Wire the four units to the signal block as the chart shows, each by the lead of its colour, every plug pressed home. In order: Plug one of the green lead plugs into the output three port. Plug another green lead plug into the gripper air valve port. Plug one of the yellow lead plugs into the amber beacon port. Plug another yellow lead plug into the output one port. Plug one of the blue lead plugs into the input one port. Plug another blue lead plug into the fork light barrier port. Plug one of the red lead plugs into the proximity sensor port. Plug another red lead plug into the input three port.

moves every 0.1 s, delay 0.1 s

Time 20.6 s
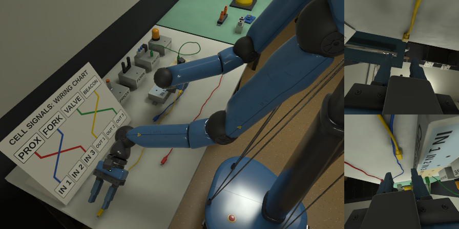C550 R513712471530571564410500543040e572649448 L444711328462550422590500457040e541654363

R501500500500500500500
hold
hold
R500505500500500500488 L500503500500500500496
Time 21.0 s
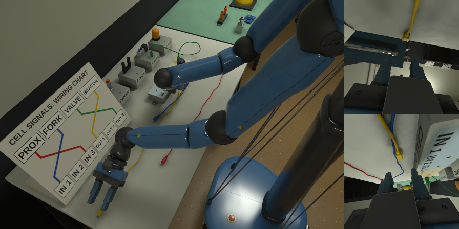C550 R514712471530571564410500543040e572649448 L444711328462550422590500456040e541654363

R500511500500500500481 L500506500500500500492
R500513500 L500506500
R500513500500500500486 L500506500500500500494
R500513501 L500506500
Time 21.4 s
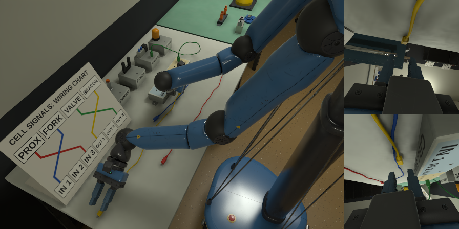C550 R514716471530571564410500543020e570648448 L444713328462550422590500456032e540653363

R501512501500500500496 L500506500
R500509500 L501507501
R500506500 L501507501500500500497
R498503501 L501506500
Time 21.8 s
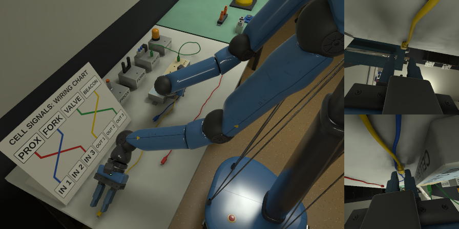C550 R514721471530570564410500543015e567646447 L444716328462550422590500456026e538652364

R496501502 L500506500
R494500502 L500506500
R495500502 L500506500
R497501502 L500508500
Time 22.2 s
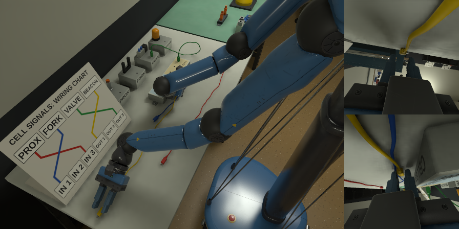C550 R512722472531570564410500543015e563643447 L444719328462549422590500456026e536651364

R499502501 L500508500
R500503500 L500506500
R501504499 L500504500
hold
